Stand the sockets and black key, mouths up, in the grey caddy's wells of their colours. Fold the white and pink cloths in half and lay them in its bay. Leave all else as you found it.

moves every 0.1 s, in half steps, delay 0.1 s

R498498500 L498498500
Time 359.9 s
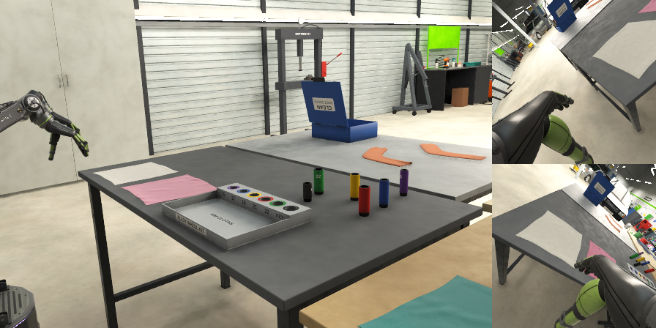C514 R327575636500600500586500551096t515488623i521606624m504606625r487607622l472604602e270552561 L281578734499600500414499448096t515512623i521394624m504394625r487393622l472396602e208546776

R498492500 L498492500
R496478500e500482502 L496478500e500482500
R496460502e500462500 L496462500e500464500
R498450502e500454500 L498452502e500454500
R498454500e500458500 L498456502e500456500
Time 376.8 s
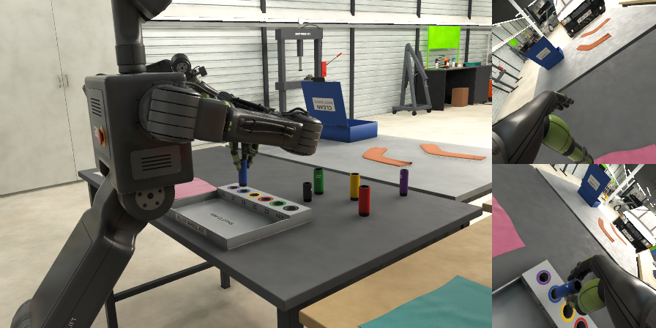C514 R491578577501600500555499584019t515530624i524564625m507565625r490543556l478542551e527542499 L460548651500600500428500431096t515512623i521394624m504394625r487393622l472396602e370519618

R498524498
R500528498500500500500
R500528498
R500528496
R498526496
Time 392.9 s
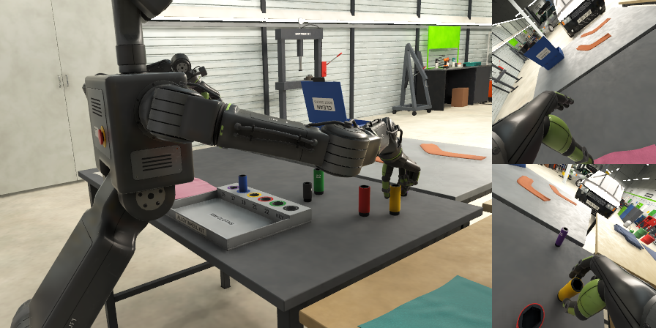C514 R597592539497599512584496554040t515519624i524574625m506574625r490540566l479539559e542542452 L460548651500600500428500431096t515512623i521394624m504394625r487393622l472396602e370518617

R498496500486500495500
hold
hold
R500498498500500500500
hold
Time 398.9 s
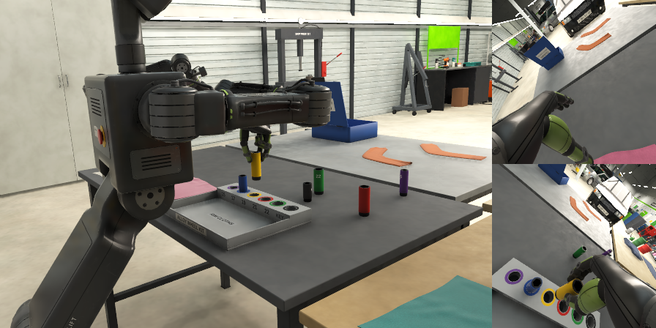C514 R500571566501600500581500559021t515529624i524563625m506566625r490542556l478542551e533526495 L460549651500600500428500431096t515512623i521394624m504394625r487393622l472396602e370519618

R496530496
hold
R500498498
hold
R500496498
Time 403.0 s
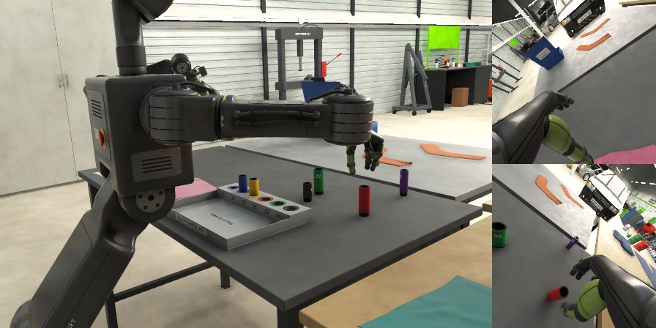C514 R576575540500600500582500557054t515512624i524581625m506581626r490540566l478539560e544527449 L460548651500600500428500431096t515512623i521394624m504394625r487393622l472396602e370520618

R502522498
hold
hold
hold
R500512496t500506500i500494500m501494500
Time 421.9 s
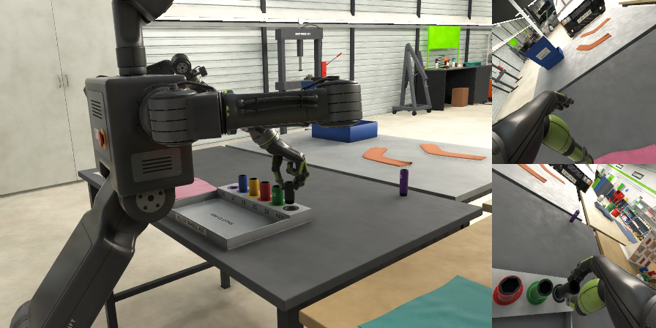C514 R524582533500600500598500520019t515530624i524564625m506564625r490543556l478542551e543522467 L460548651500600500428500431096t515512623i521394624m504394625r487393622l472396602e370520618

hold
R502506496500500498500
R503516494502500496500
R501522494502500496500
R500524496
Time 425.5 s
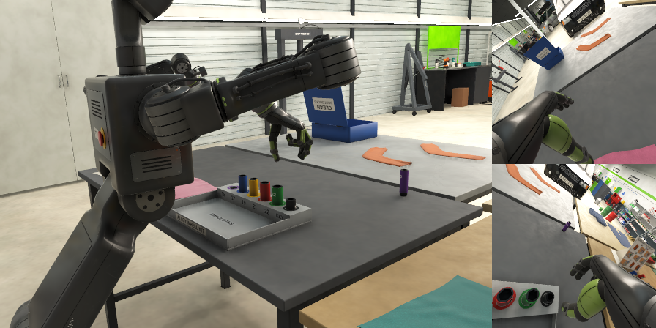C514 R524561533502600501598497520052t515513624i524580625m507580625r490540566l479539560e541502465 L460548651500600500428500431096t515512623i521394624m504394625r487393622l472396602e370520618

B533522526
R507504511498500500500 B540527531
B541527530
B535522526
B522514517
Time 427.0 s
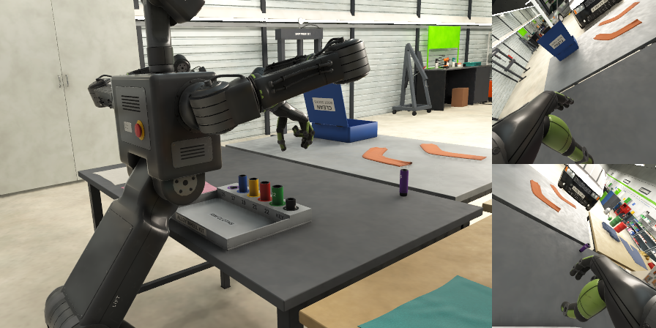C514 R530561569503600501595497532052t515513624i524580625m507580625r490540566l479539560e555502503 L453549678500600500436500423096t515512623i521394624m504394625r487393622l472396602e367520634

R516502501t500502500i499499500m500499500
R535504505500498500500t501509499i499496500m500496499r500500499l500500499
R559508505t500505500i500498500m500498500r500499500
R579510507500496502500t501512499i500494500m499494500r500500498l500501498
R593512508500496502500t500497501i500500501m500500501r500500501l501500501
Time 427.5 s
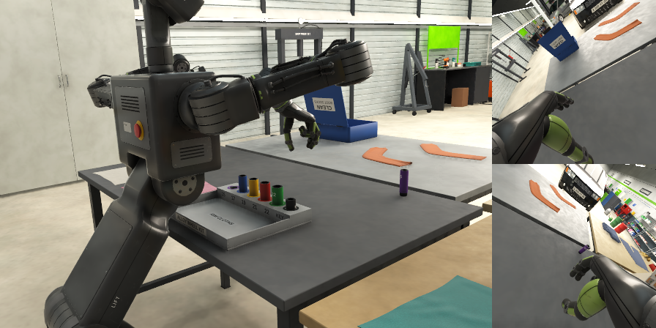C514 R538562569503600501594497533043t515519624i523578625m507577625r490540565l478539559e556504498 L453548678500600500436500423096t515512623i521394624m504394625r487393622l472396602e368520634

R599510509502496500500i500501500e509516461
R599512509502496500500m500503500e505512469
R599512509500496500500e504512478
R599512511500496500500e505516484
R599512511502496500500e503516492
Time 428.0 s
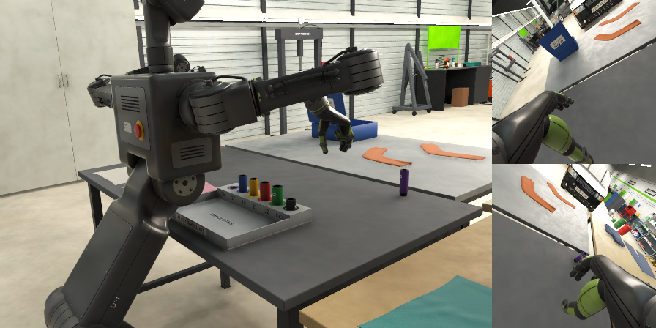C514 R564566572501600500593499536046t515517625i524577625m506578625r490540566l479539560e559509489 L453548678500600500436500423096t515512623i521394624m504394625r487393622l472396602e367520634

R599512509502496500500
R599512509502496500500
R599510511502496500500
R597512511500496500500
R598512513500496500500e497514534
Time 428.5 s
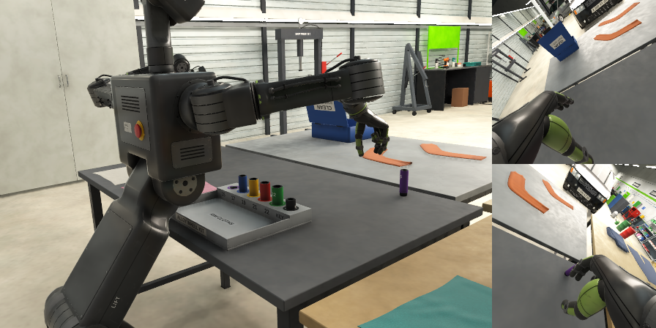C514 R592570575500600500592500540046t515517625i524578625m506578625r490540566l479539560e560514489 L453548678500600500436500423096t515512623i521394624m504394625r487393622l472396602e367520634

R598512513502496498500
R591516512502496498500
R579522509502496500500
R549528506502496500500
R520530502
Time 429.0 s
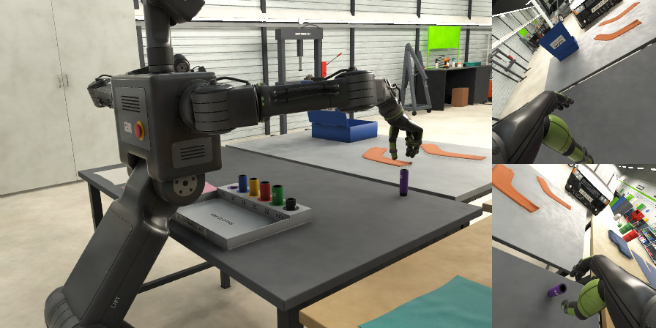C514 R617575578499600500590501543046t515517625i524578625m506578625r490540566l479539560e558520500 L453548678500600500436500423096t515512623i521394624m504394625r487393622l472396602e367520634

R502518502
hold
hold
hold
R492508501t500508499i500495500m500494500
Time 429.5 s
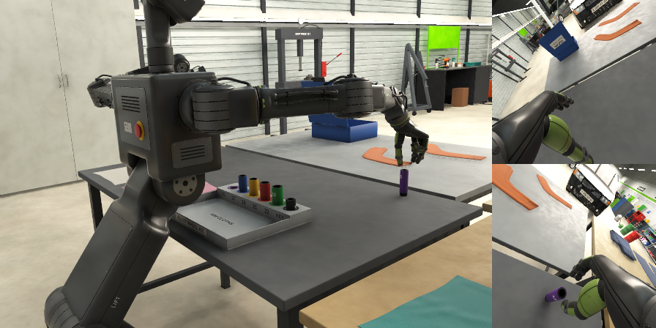C514 R620579579500600500590500544046t515517625i524578625m506578625r490540566l479539560e558523503 L453548678500600500436500423096t515512623i521394624m504394625r487393622l472396602e367520634

R484520501t500512499i500488500m500488500
R484534499t500508500i500488500m500488500
R490540499i500495500m500495500
R496540498t500502500i500498500m500497500
R500534498i500498500l500500499e497512510
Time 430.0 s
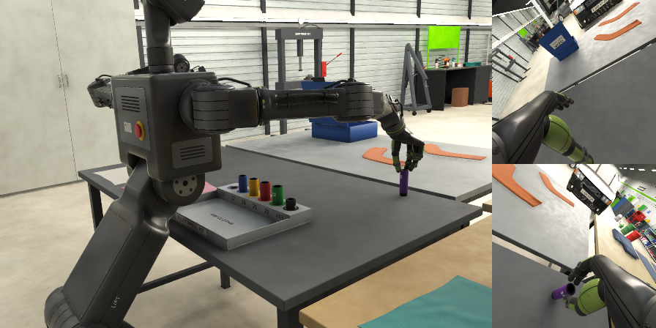C514 R617586580500600500590500544025t515526624i524566625m506566625r490540566l479539560e558526502 L453548678500600500436500423096t515512623i521394624m504394625r487393622l472396602e367520634

R498520496t500509498i499494499m500495499r500500498l500501498
R498504498t501516495i499491498m500492497r500500497l500500497
Rt500507498i500497499m500496498r500500497l501500497
Rt500503499i500499500m500497499r500500497l501501497
Rt500504499r500500497l501501498
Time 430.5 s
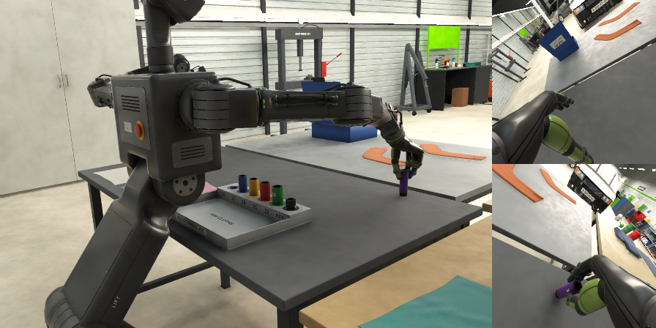C514 R617591580500600500590500544018t515530624i524562625m506564625r490540563l479539557e558528503 L453548678500600500436500423096t515512623i521394624m504394625r487393622l472396602e367520634

Rt501510498i499497499m500495498r500500497l500500498
Rt501512496i499495498m500493497r500500497l500500498
Rt501514496i499493498m500492497l500500498
R500494496r500501497l500501498
R498478496500498500500
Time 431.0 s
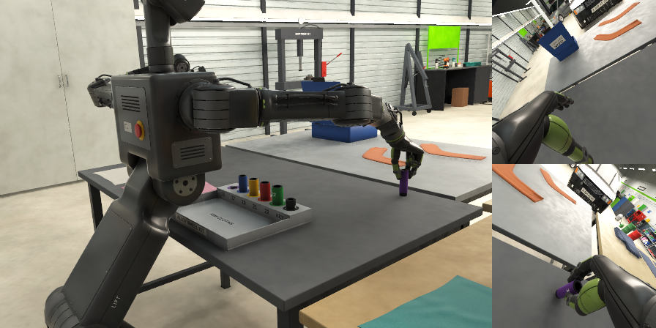C514 R617591580500600500590500544018t516530623i523562625m507564625r490540559l479540553e558528503 L453548678500600500436500423096t515512623i521394624m504394625r487393622l472396602e367520634

R496458498500496500500t501513497i499495499l500501499
R478436500500492500500t501515496i499494498m499491497r500501499l500501499
R454424500500488500500t501514496
R426438501502486500500t501516495i499493497r500501499
R404464502500486500500t501518494i499492497m500490496r499501499e505472463
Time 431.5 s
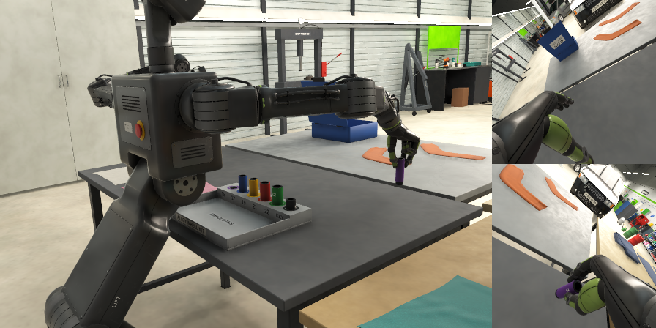C514 R612580580500600500587500549017t516530624i523562625m506564625r490542557l478541551e559522498 L453548678500600500436500423096t515512623i521394624m504394625r487393622l472396602e367520634

R392484504500488502500t502519494m500489496r499501499e502474472
R392490506500488502500
R390494506500488502500
R390492506500488502500
R390494504498488500500
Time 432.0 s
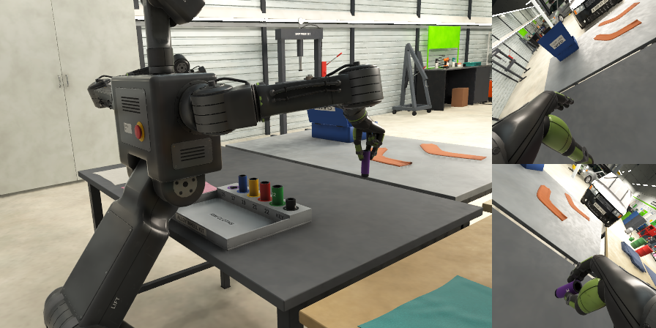C514 R584575582500600501580499559017t516531624i524561625m506563625r490542556l478542551e560516490 L453548678500600500436500423096t515512623i521394624m504394625r487393622l472396602e367521634

R390492504500486500500
R390492506500486502500e497486516
R390492506500488502500
R392492504500488500500
R392494504498488500500
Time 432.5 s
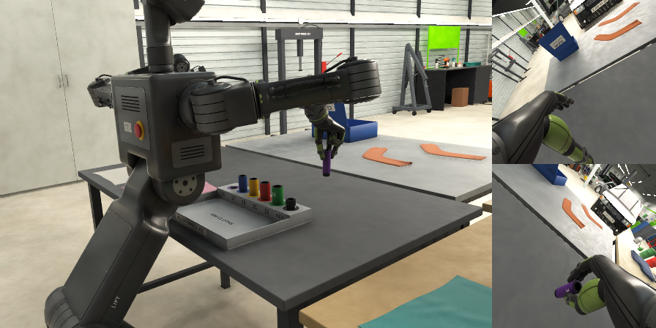C514 R554573584500600501573499569017t516531624i524561625m506563625r490542556l478542551e559513494 L453548678500600500436500423096t515512623i521394624m504394625r487393622l472396602e367520634

R392492504498488502500e488492549
R392492506500488502500e486488551
R392492504500486500500e481490560
R392492504500486500500e478490564
R392492506500488502500e472492569
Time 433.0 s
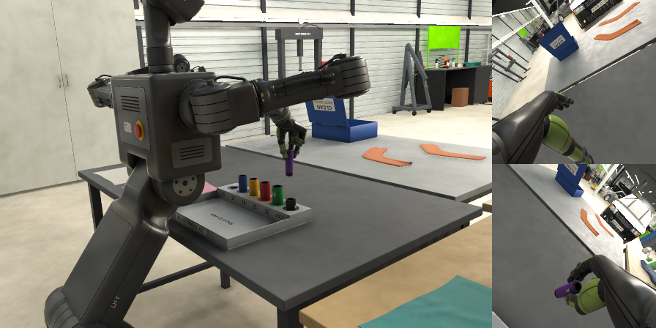C514 R525572586500600500564500577017t516531624i524561625m506563625r490542556l478542551e556511507 L453548678500600500436500423096t515512623i521394624m504394625r487393622l472396602e367520634

R392492506500488502500e463494576
R392492504500488500500e461496576
R392494504500486500500e451494579
R398502503500486500500
R412512504500488500500e457524564
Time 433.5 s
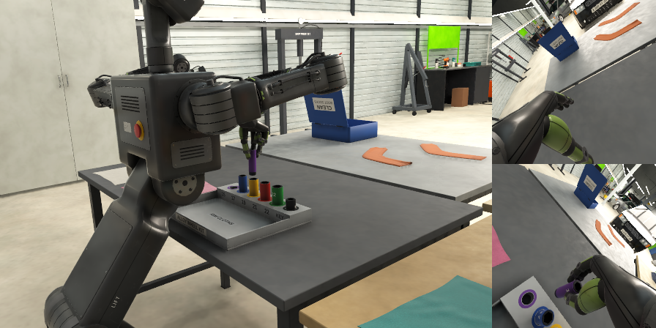C514 R495571588500600500555500584017t516531624i524561625m506563625r490542556l478542551e546509527 L453548678500600500436500423096t515512623i521394624m504394625r487393622l472396602e367520634

R444524501500490502500e475552540
R476530498500492502500t500518494m499489495r500501500e493560517
R496520496e500540504
Re498512502
R500498498
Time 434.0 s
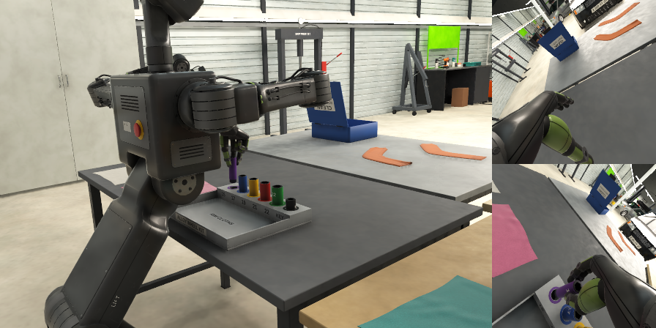C514 R482577589500600500548500588017t516531624i524561625m506563625r490543556l478542551e540520536 L453548678500600500436500423096t515512623i521394624m504394625r487393622l472396602e368520634

hold
hold
hold
R500508496502500496500
R495518494501500494500e491526513
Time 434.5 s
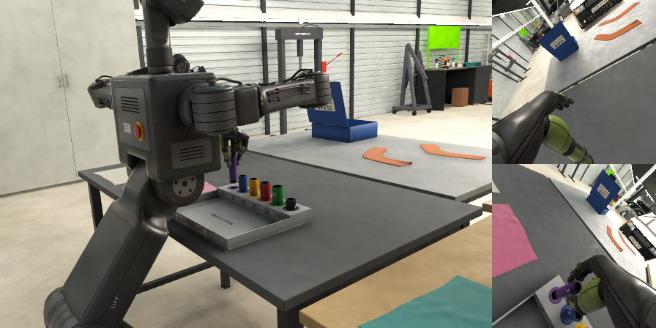C514 R482577589500600500548500588017t515531624i524561625m506563625r490543556l478542551e540520536 L453548678500600500436500423096t515512623i521394624m504394625r487393622l472396602e368521634

R494524497e493544509
R498526498e494554503
R500528496e498560496
R500528496e495560494
R500528496e495558492
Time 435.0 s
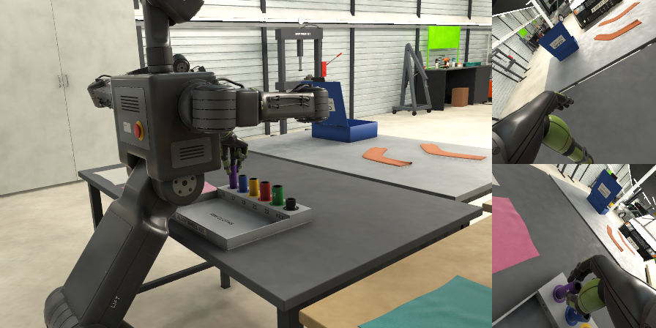C514 R481584589502600500548499588017t515531624i524561625m506563625r490543556l478542551e539531536 L453548678500600500436500423096t515512623i521394624m504394625r487393622l472396602e368520634

R500526498e493552493
R498514498e494532497
hold
hold
hold
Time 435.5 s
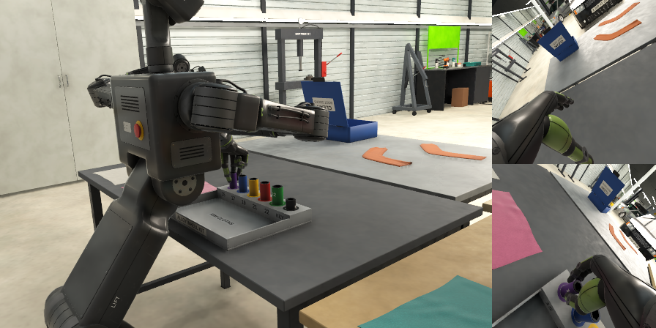C514 R481590589502600500548499588017t515531624i524561624m505563625r490543556l478542551e538542535 L453548678500600500436500423096t515512623i521394624m504394625r487393622l472396602e368520634

hold
Li501500500r500508501l500501501
Li502500500m501500500r500538496l502520507
Li502500500m502500500r502562471l505552498
Lr502551450l507561471
Lr503523453l505538452
Lr501504475l502511465
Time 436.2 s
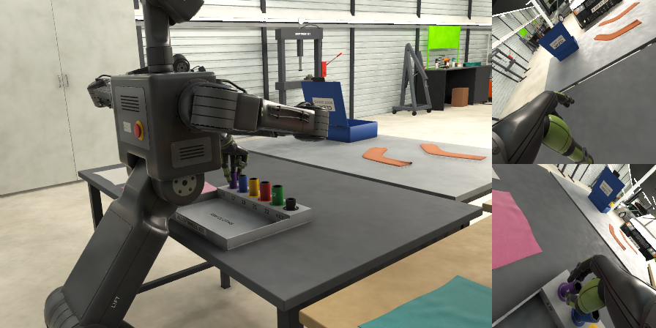C514 R481590589502600500548499588017t515531624i524561624m505563625r490543556l478542551e538542535 L453548678500600500436500423096t515512623i523394624m506394625r489456592l477450598e368520634

Ll500499484
Lr500500498
Rt500509497i499496499m500494497 L503500494t500489501i500515501m500512500r500500499l500500497
Rt501500500i500499500m500499500e496510500 L511502487500502500500t500488501
R500496498t500498500i500502500m500502500 L518506480500506500500t500486501i501512500m500512500
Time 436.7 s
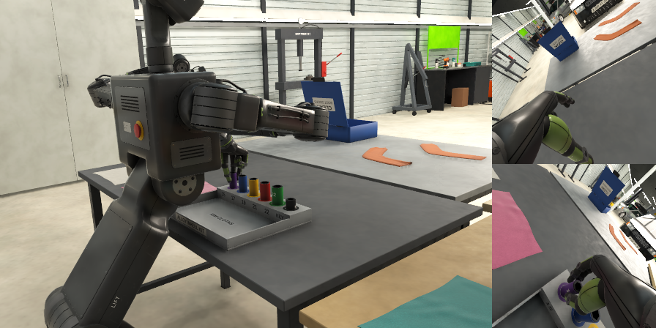C514 R481590589502600500548499588017t515530624i524561624m506563625r490543556l478542551e538542535 L453549678500600500436500423096t515509624i523399625m506397625r490460567l478461560e368520634

Rt500497500i500504500m500504500 L524510476500506500500t500495500m500505500
R500486498t500490500i500512500m500511500r500499502l500499501 L531512469502508500500t500495500i500503500m500505500
R502470498t500478500i500523501m500522500r500500504l500500503 L537514465502510500500t500499500i500501500m500501500
R506450501500502500500t500481500r500499504l500499503 L541516460500510500500t500489500i499505500m500505500r500500498l501500499
R517428507500506500500i500512500m501511500r500497504l501498506e503450510 L542518456500510498500t500498500i500501500m500503500r500500499l501500500
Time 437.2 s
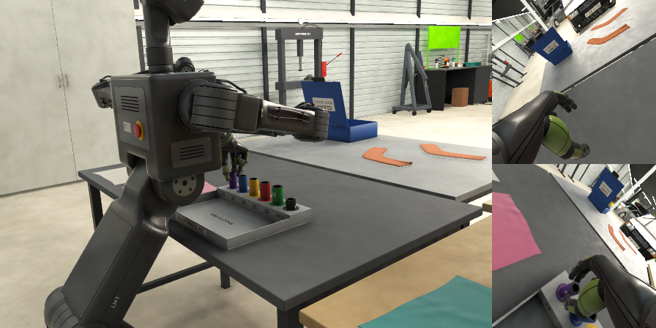C514 R482587589502600500548499588043t515518624i524575625m506577626r490542558l478541552e538542535 L460552671500600501431501427070t515496624i524412625m506410625r490460566l478461560e371521637

R532420519500512500500r500497504e511416507 L544520456500510498500t500491500i500505500m500506500r500500499l500500499
R553424533502522500500r500498504l500500503e510422501 L544520456500510500500t500503500i500498500m501500500r500500501l500500501
R570438544502528500500r500500502l500500502e508452495 L544518458502510500500i500498500
R579454549500530502500r500500502e509474491 L542516458502512500500m500498500
R581464551502532502500e504478498 L539514462500510498500
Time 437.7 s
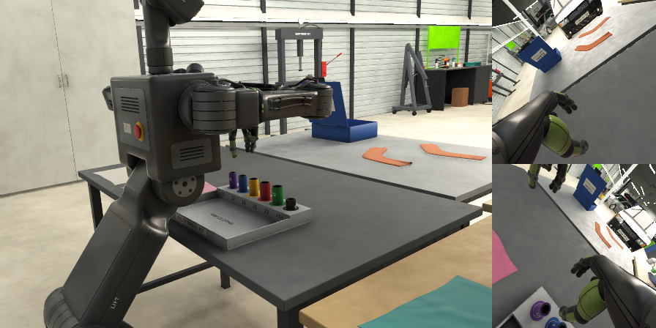C514 R493569597502600500560498580067t515506624i524587625m506588626r490539564l478539559e541526535 L472558660501600501425501434064t515492625i524414625m507413625r490460566l479461560e379525641

R579470549502532500500r500501501 L531514467500508498500
R566474540502526500500r500501501l501500500 L524510474500506500500
R547478530502520500500 L518506478500506500500
R527488516502512498500 L513504483
hold
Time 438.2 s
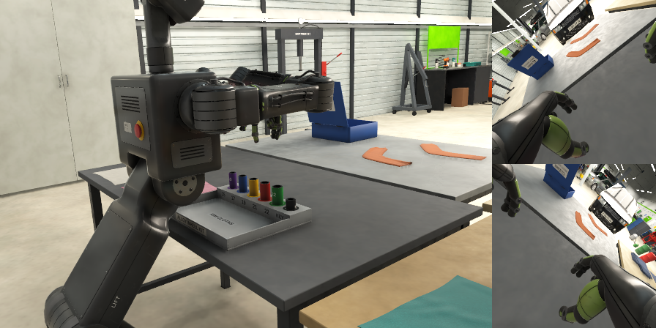C514 R512561609501600501579499561067t515506624i524587625m506588626r490540566l479539559e541522535 L481562653501600501420502440066t515493625i524413625m506413625r490460566l479461560e385527644

R502498498 L502498496
hold
hold
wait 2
L500496500
hold
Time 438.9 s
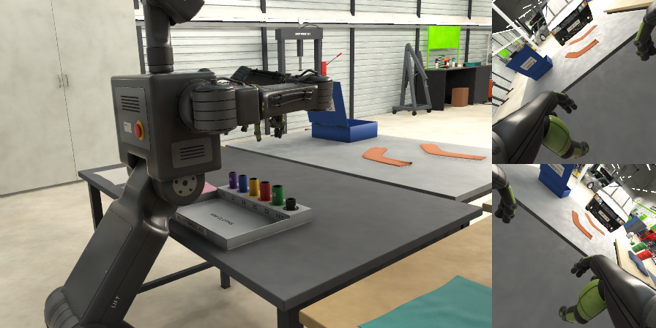C514 R513561610502600501580498560067t515506624i524587625m506588626r490540566l479539559e541522535 L482562652501600501420502440066t515493625i524413625m506413625r490460566l479461560e386528645

hold
hold
B499501500
B497505500
B494512500
B491518500
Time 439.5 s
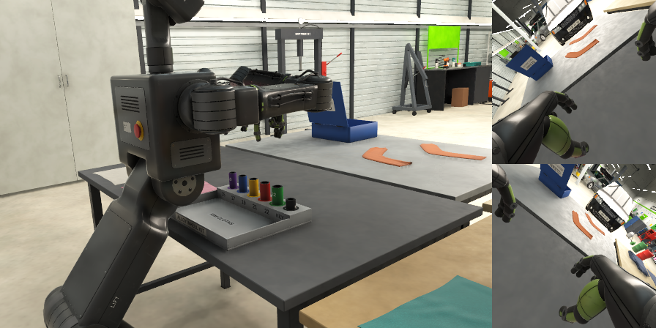C514 R512561610501600501580498560067t515506624i524587625m506588626r490540566l479539559e540522535 L481562653501600501420502440066t515493625i524413625m506413625r490460566l479461560e385527645

B488524501
B485529501
B482534501
B480539501
B478543501
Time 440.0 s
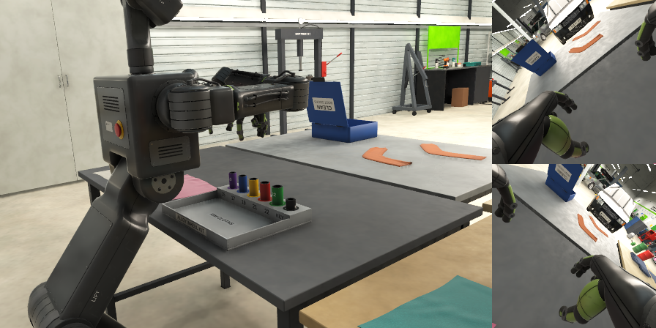C514 R496561618502600501580498560067t515506624i524587625m506588626r490540566l479539559e526521543 L464562661501600501420502440066t515493625i524413625m506413625r490460566l479461560e371527652

B476547501
B474551501
B472554501
B471556501
B470557501
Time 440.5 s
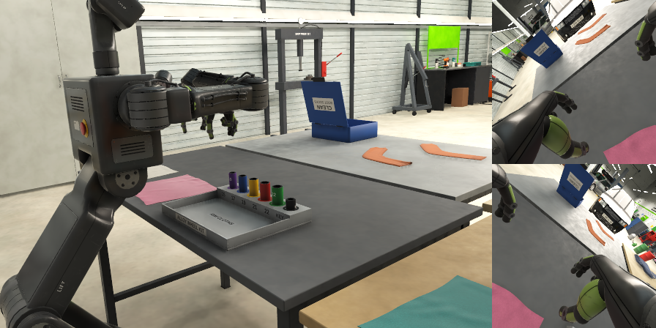C514 R468561632502600501580498561067t515506624i524587625m506588626r490540566l479539559e500521556 L436562674501600501420502440066t515493625i524413625m506413625r490460566l479461560e344527664

B470558501
B469559501
B469559502
B469559502
B470557501
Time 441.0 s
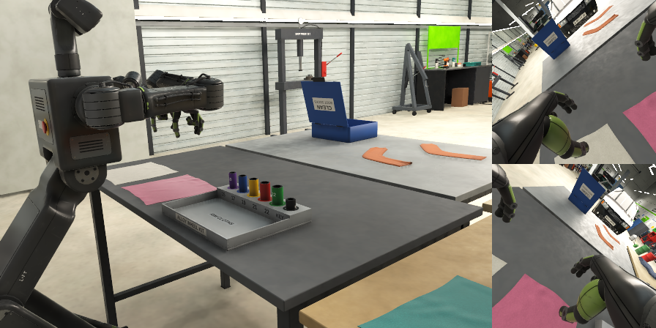C514 R435561648502600501579498561067t515506624i524587625m506588626r490540566l479539559e467522572 L403562690502600501421502439066t515493625i524413625m506413625r490460566l479461560e311527680

B472555501
L502498496 B473552501
B474550501
B476546501
B479542501
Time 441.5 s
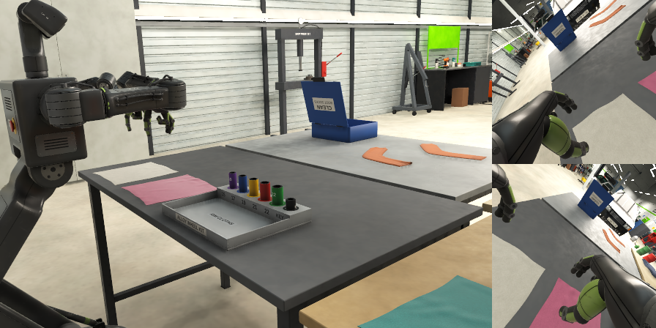C514 R405561662502600501579498561067t515506624i524587625m506588626r490540566l479539559e437522586 L373562704502600501421502439066t515493625i524413625m506413625r490460566l479461560e281528694

B481537501
B483532500
B486527500
B489522501
B492516501
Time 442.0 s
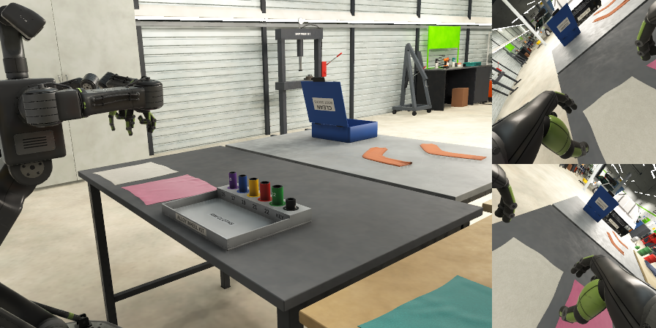C514 R387561671502600501579498561067t515506624i524587625m506588626r490540566l479539559e418522596 L354562713502600501421502439066t515493625i524413625m506413625r490460566l479461560e261528703

B495509500
hold
hold
hold
hold
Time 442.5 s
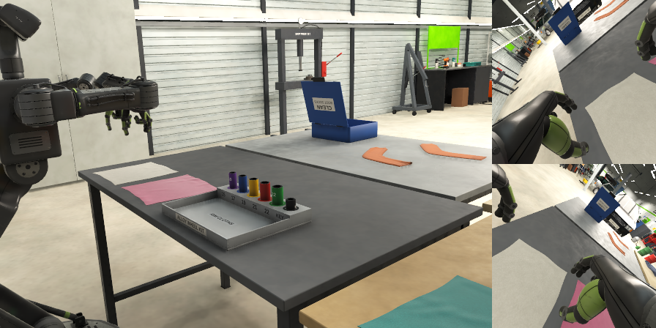C514 R384561672502600501579498561067t515506624i524587625m506588626r490540566l479539559e413522598 L351562714501600501421502439066t515493625i524413625m506413625r490460566l479461560e256528706

hold
R498512498 L498512498
R506532495 L502532496
R512556495500498500500 L505556493500498500500
R512574495 L508574495
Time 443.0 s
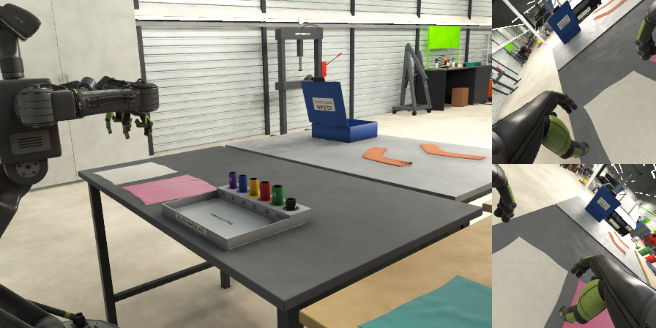C514 R384566673502600501579498562067t515506624i524587625m506588626r490540566l479539559e413524598 L351567715502600501421502439066t515493625i524413625m506413625r490460566l479461560e256528705

R512588495500496500500 L508588495500496500500
R514592497e505544488 L506594495
R514594497502496500500 L505594493502496498500
R512590495 L506592495
R508580495 L504582496
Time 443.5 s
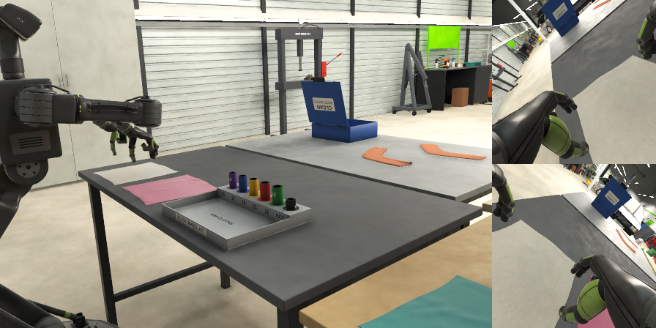C514 R388591672502600501577498564067t515506624i524587625m507588626r490540566l479539559e415536595 L353592714502600501423502436066t515493625i524413625m506413625r490460566l479461560e257534705

R504566496 L502568496
R500550496e492522501 L500548498
R498532498 L500532498
R500514498 L500514498
R500504498
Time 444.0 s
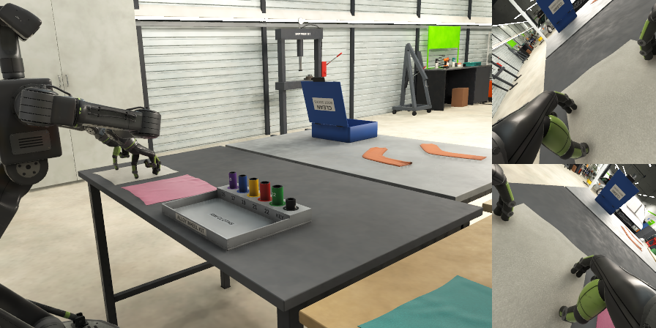C514 R388605672502600502577497564067t515506624i524587625m506588626r490540566l479539559e413545593 L354606714502600501423503436067t514495624i524413625m506413625r490460566l479461560e259540705

hold
R500502498
hold
L498504498
Rt500501501 L498502498t502499500
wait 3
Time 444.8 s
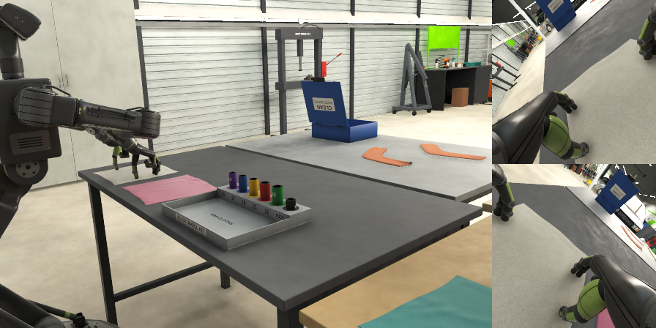C514 R388605672502600501577498564066t515506625i524587625m506588626r490540566l479539559e413545593 L354606714502600501423502436067t515494624i524413625m506413625r490460566l479461560e260541705

Lt502498500
Rt501506500i497493500m498493500
Rt503521500i498487501m497487501
Rt503529500i500490502m497488501 Lt502498501
Rt503529499i501490501m499488500
Rt504529497i500488499m500487499 L500502498500498500500
Ri499486499m500487499
